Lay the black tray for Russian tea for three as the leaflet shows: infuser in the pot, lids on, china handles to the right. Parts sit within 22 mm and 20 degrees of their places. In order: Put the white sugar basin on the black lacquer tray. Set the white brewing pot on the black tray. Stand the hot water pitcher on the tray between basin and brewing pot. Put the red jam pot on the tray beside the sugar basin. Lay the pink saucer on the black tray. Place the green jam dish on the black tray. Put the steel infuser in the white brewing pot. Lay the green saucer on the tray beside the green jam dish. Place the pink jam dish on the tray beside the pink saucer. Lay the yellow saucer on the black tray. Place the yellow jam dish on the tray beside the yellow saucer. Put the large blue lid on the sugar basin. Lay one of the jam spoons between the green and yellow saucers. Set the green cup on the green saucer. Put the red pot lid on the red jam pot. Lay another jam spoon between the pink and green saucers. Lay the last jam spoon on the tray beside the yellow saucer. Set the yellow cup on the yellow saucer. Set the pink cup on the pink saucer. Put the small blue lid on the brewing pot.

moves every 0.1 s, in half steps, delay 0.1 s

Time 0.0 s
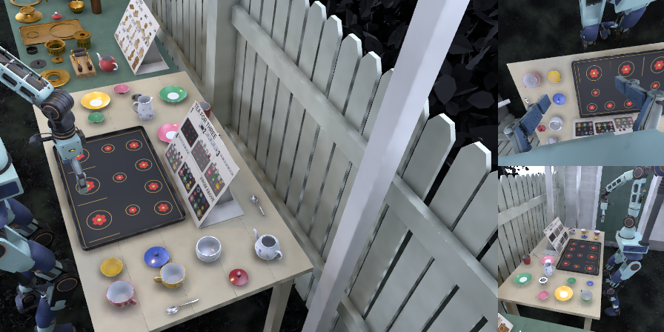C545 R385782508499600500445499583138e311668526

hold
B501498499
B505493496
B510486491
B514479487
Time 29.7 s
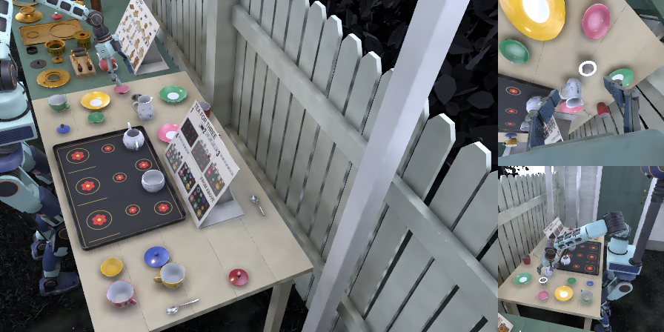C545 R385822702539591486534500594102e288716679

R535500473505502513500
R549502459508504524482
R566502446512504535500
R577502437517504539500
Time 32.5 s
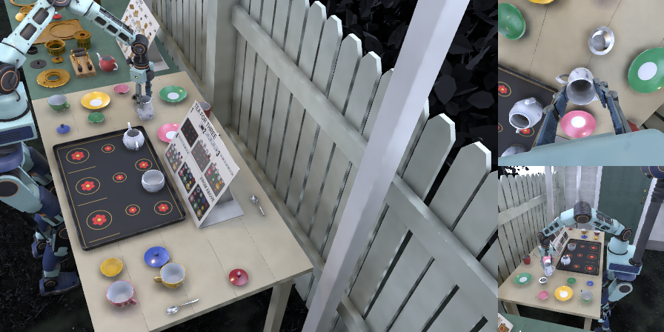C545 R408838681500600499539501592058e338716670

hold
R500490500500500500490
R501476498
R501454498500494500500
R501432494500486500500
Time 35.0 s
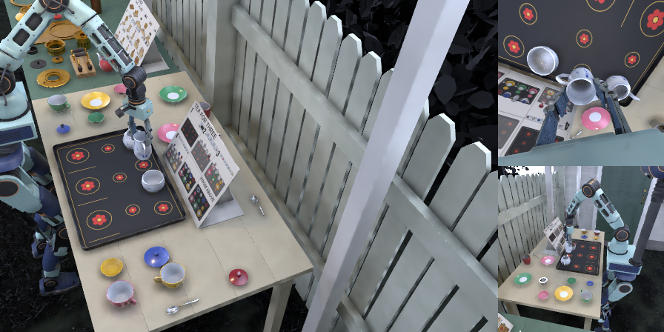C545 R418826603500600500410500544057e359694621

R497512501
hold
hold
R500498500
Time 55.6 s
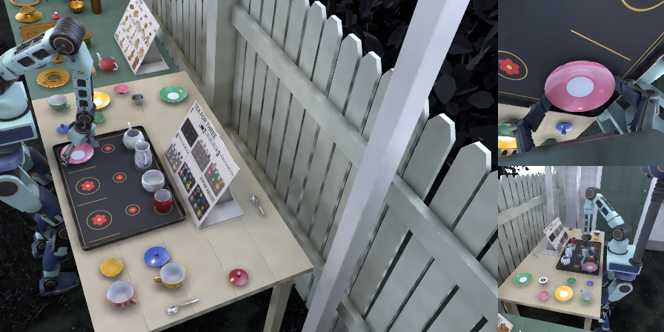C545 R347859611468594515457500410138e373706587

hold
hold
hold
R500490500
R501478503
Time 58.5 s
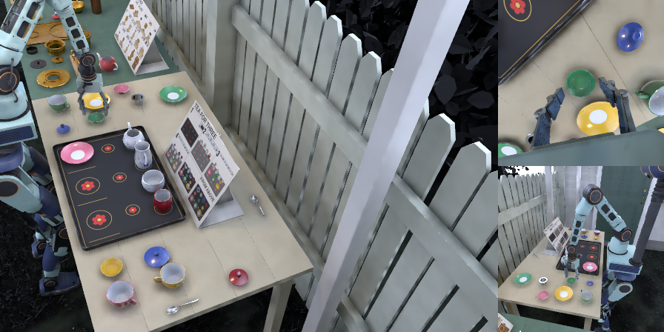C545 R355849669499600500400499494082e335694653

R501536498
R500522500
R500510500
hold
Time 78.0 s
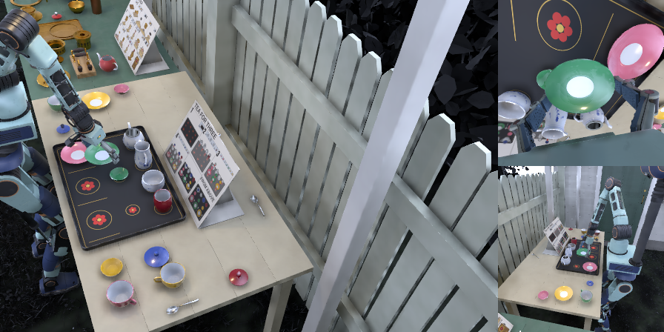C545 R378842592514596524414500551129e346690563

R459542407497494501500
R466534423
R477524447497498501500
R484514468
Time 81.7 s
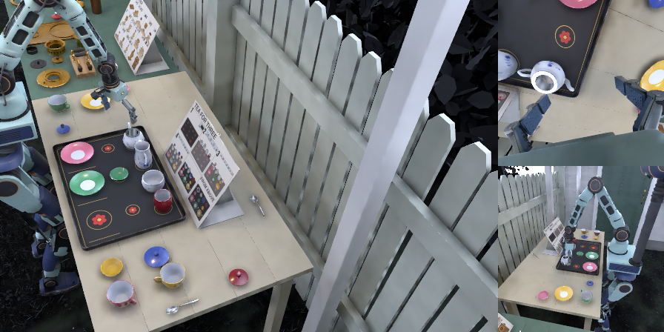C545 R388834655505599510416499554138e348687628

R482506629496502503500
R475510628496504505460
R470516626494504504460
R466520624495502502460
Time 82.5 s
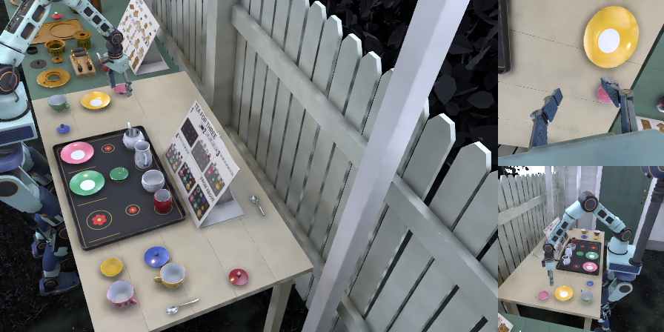C545 R376841708501600502418500558092e336706664

R475524597499502502500e478558554
R482520578
R493514552
R496508531502500501500
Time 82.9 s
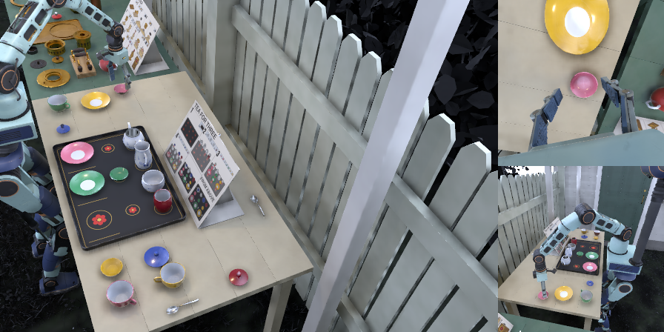C545 R372846726500600500419500559092e332717674

R499504515
R500502504
hold
hold
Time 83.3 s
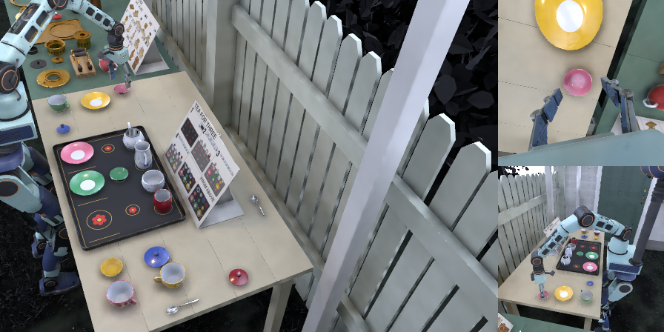C545 R372846727499600501419499559092e332719674

R504510495498500499490
R507522490
R504536491
R503540495498502499500
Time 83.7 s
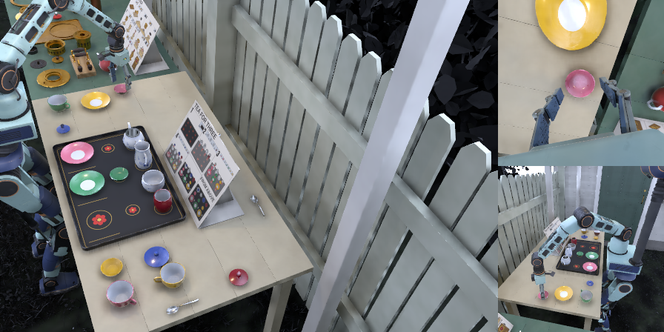C545 R373851726500600500419500559082e333721675

R500534500
R499522502
hold
hold
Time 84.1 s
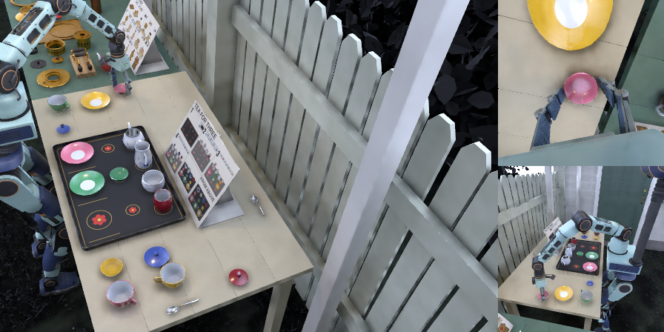C545 R373856726500600499420501560082e334725677

hold
R500500500500500500483
hold
hold
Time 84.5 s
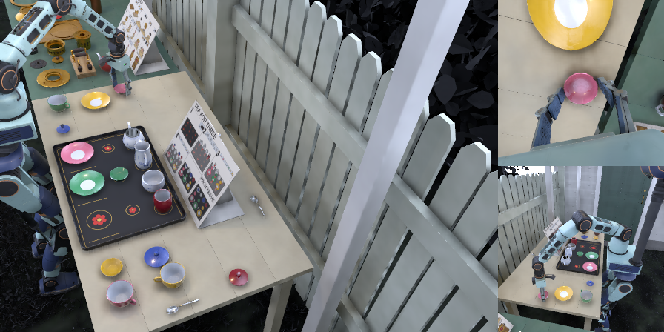C545 R373856726500600499420501560075e334725677

hold
R501502498500500500494
hold
hold
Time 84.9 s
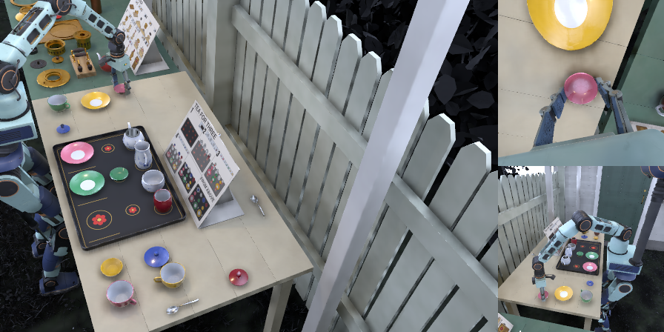C545 R373856726500600499420501560068e334725677

R500492500
R502482496
R500470487
R500468469500502500500
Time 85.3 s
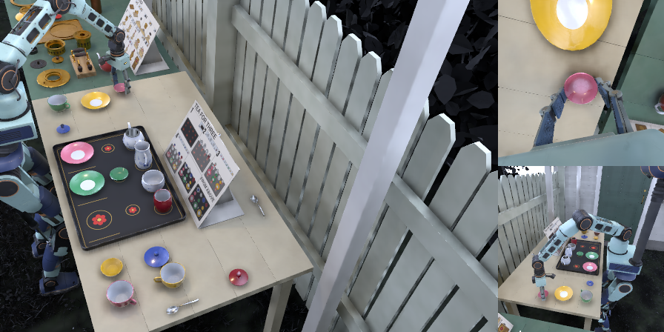C545 R373852725500600499420501560068e334722675

R503468444500506500500
R505472420500510500500
R505476398500512500500
R505480385497514501500
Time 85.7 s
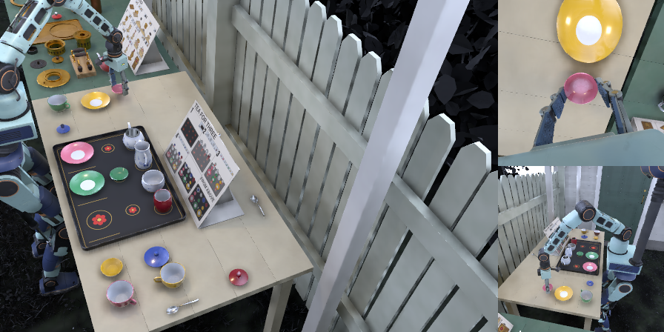C545 R374846708501600500424500564068e334709667

R506484378497518501500
R507488376497520501500
R505494376499520502500
R507498376499520502500
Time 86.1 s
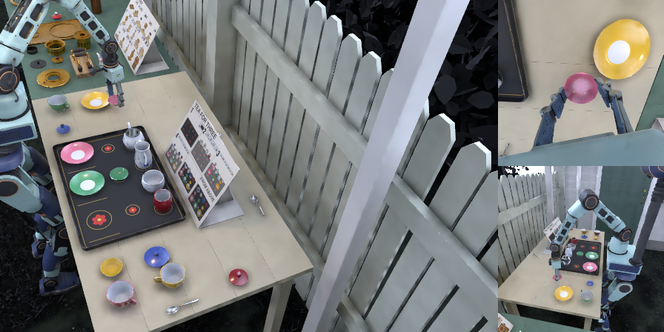C545 R375844682500600500433500575068e338698656

R507500376497520501500
R507502376497520501500e524478450
R504506377498518499500
R507508376498518499500
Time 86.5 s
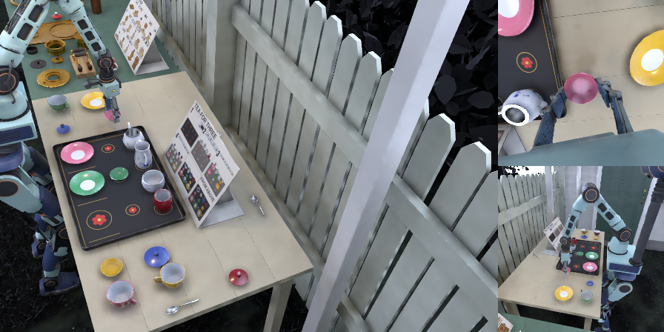C545 R376844658500600500444500583068e343694646

R507510381499516502500
R506510387499514502500
R503510406498512499500
R502508428498508499500
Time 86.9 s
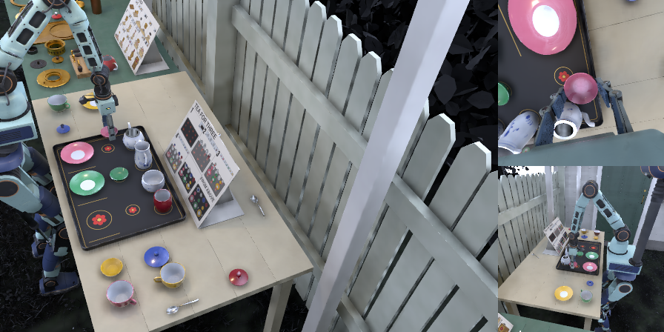C545 R377846631500600500455500589068e354692628

R501506452
R501504470499502502500
R501502485
R500500496498502499500
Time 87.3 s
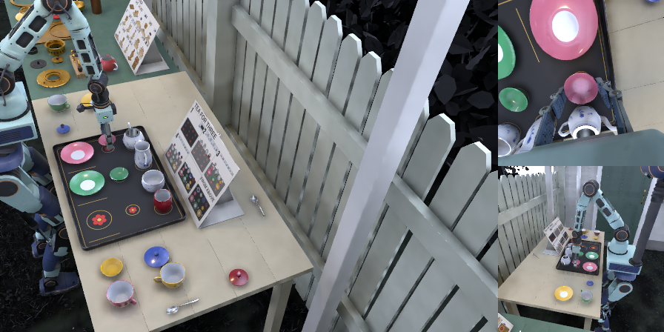C545 R377847624499600499456500590068e357692623

R500500500
hold
R500502500
R499510502502500501500
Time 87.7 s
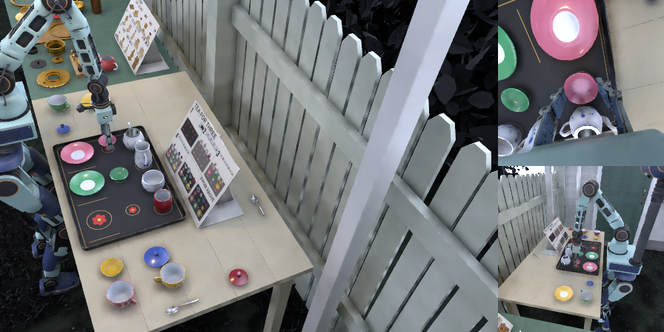C545 R377847624500600499457501590068e356692623

R496518505
R496526503
R499528502
R500522500
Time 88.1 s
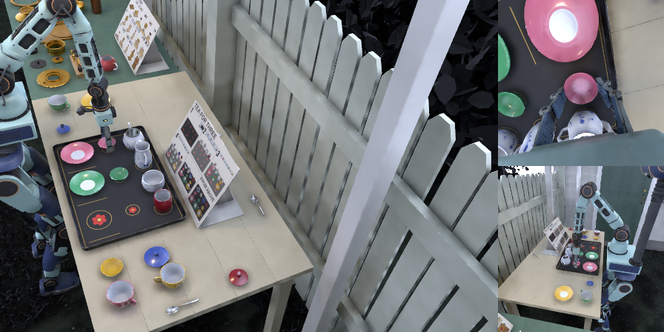C545 R376852624499600499457500590068e360695623

R500514500502500501516
hold
R500502500
hold
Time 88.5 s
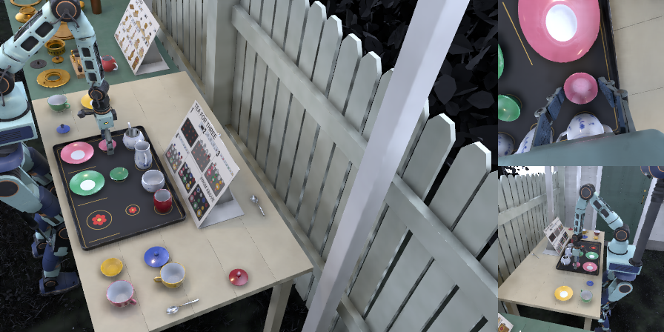C545 R377854624499600500457500590084e363698622

hold
hold
R498488499
R499476502
R494466513
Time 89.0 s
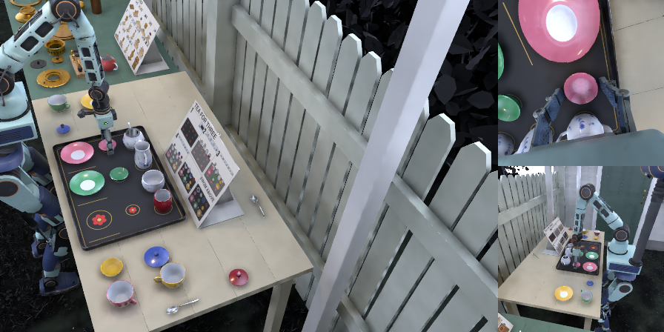C545 R376853624499600500457500590084e361695622

R489464528
R480466555498498499500
R470472581498496499540
R458478604500494500540
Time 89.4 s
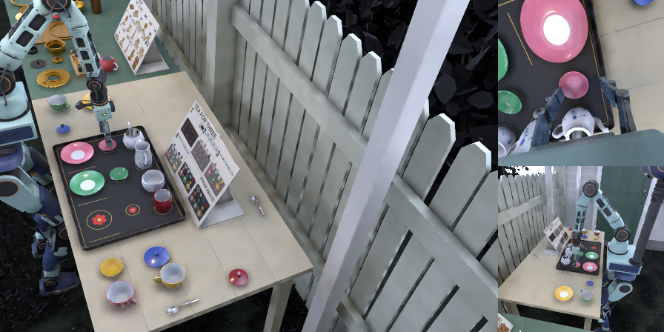C545 R373845633500600500456500590084e350690631

R454482618500492500540
R450488625500492500540
R449494628500492500533
R447504628501492503500
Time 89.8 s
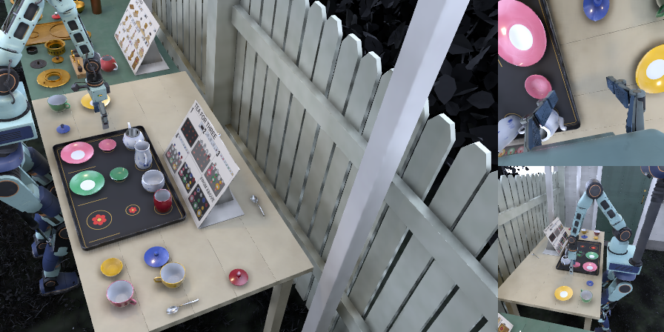C545 R365842655500600499452501588119e338689644

R450512627502492501500e441528571
R451522623502492501500
R453530615500494500500
R462532597500496500500
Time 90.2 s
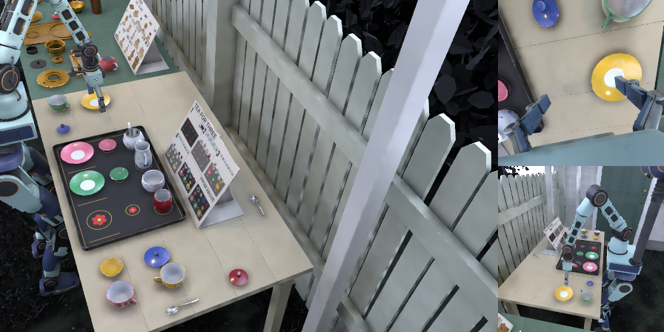C545 R353845685500600499447501584138e322698663

R470526576503496499500
R480518550
R489512532502498501500
R496506513
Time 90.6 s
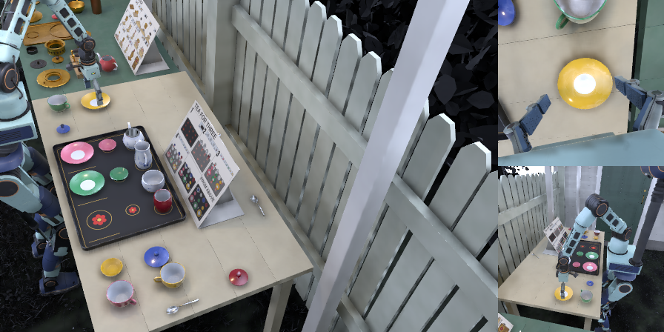C545 R347851700500600498445501583138e317704670

R498502504
hold
hold
R505510498
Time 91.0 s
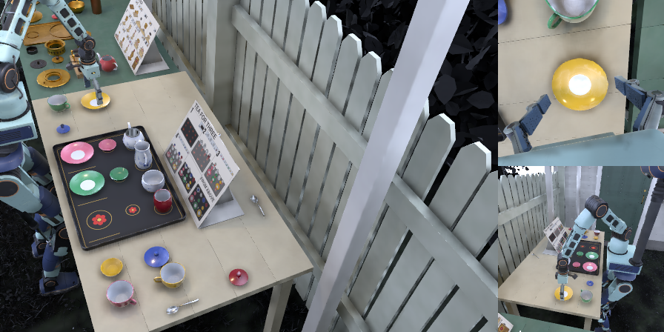C545 R347851701500600499444501583138e318704670

R508522497503500499500
R506534496
R503538499
R502532501
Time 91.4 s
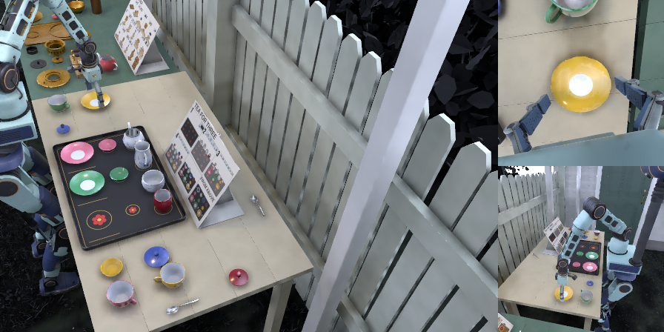C545 R348856700500600500444500583138e321709672

R500520500
R498508499
hold
hold
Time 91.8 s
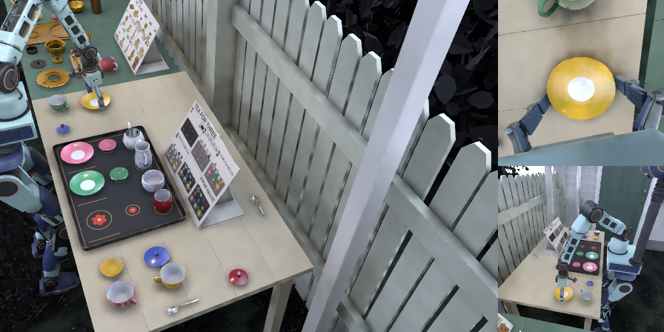C545 R348860700500600500444500583138e322711673

R500500500500500500486
hold
hold
hold
